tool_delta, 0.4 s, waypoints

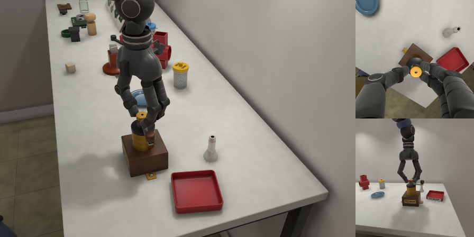R -80 464 646, 0 100 0, 79 0 -61, 24, tips 0 -24 176, 15 22 178, -15 23 178. Base. Camera 618, 1 59 80, 100 -2 0

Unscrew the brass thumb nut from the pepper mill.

R500500500500500500509t500496500i500506500m500504500 B500500500
